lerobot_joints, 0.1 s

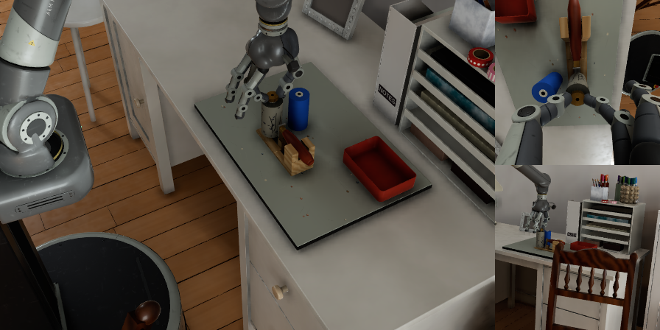R joints -27 27 -35 100 -1 69 145, 601 -2 149, 0 0 -100, -100 -3 0, 19, tips 0 -22 175, 30 94 176, 0 20 176, -30 94 176. Torso joints 624. Base. Camera 179 -978 1051, 23 64 -73, 93 -36 -2
{"j1.pos": -27.1, "j2.pos": 27.2, "j3.pos": -34.8, "j4.pos": 99.8, "j5.pos": -1.1, "j6.pos": 68.8, "j7.pos": 145.4, "grip.pos": 12, "thumb_x.pos": 0.0, "thumb_y.pos": -22.2, "thumb_z.pos": 174.5, "index_x.pos": 30.3, "index_y.pos": 94.0, "index_z.pos": 176.0, "middle_x.pos": 0.0, "middle_y.pos": 20.0, "middle_z.pos": 176.5, "ring_x.pos": -30.3, "ring_y.pos": 94.0, "ring_z.pos": 176.0, "t1.pos": 623.6, "forward.pos": 0.0, "left.pos": 0.0, "turn_left.pos": 0.0}

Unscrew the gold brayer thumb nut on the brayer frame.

{"j1.pos": -24.2, "j2.pos": 26.4, "j3.pos": -31.1, "j4.pos": 99.6, "j5.pos": -3.2, "j6.pos": 68.6, "j7.pos": 130.9, "grip.pos": 3, "thumb_x.pos": 0.0, "thumb_y.pos": 6.7, "thumb_z.pos": 160.5, "index_x.pos": 30.3, "index_y.pos": 94.1, "index_z.pos": 175.9, "middle_x.pos": 0.0, "middle_y.pos": -23.3, "middle_z.pos": 152.4, "ring_x.pos": -30.3, "ring_y.pos": 94.1, "ring_z.pos": 175.9, "t1.pos": 623.7, "forward.pos": 0.0, "left.pos": 0.0, "turn_left.pos": 0.0}
